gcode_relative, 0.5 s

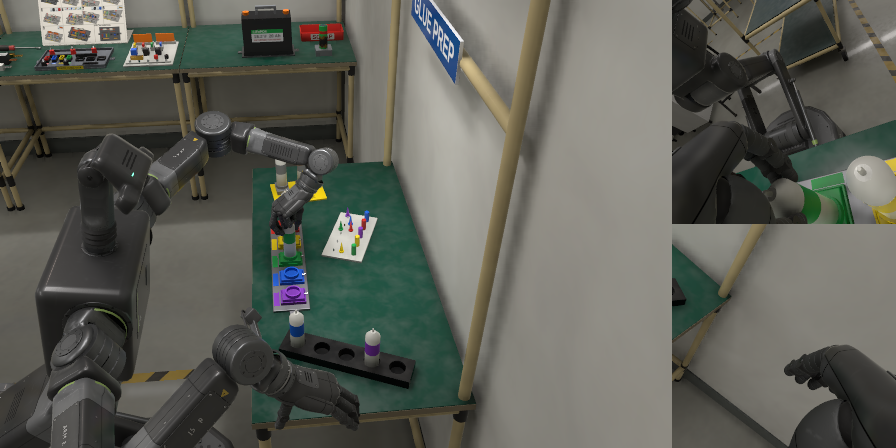R 450 -368 1023, 0 0 -100, 100 9 0, 96, tips 15 -12 123, 21 106 124, 4 106 125, -13 107 122, -28 104 102. L 429 361 873, 0 -1 -100, 95 31 0, 26, tips 15 -24 124, 23 -63 125, 7 -66 125, -10 -43 56, -22 -42 51. Base. Camera 418 -1005 1898, 8 80 -60, 99 -11 0

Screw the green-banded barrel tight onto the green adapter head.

T1 G91 G1 X0.3 Y-0.3 Z-0.2
T2 G91 G1 X0.9 Y0.5 Z-0.1 A0.0 B-0.1 C-20.9 S10.4
T2 M100 (thumb) 0.1 -3.1 -1.5
T2 M100 (index) 0.3 1.0 -0.7
T2 M100 (middle) 0.3 2.3 -1.1
